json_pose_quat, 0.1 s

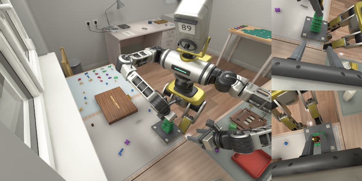R 287 82 140, -52 11 -85, 21 98 0, 18. L 306 233 156, -14 -69 -71, -98 20 0, 60. Base. Camera 763 273 759, -54 -52 -66, -69 72 0
{"right": {"position": [0.287, 0.082, 0.140], "rotation": [0.273, -0.099, -0.957, -0.029], "gripper": 0.018}, "left": {"position": [0.306, 0.233, 0.156], "rotation": [0.294, 0.585, -0.716, 0.241], "gripper": 0.060}, "base": [0.000, 0.000, 0.000]}

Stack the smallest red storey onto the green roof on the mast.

{"right": {"position": [0.287, 0.082, 0.137], "rotation": [0.272, -0.099, -0.957, -0.030], "gripper": 0.010}}
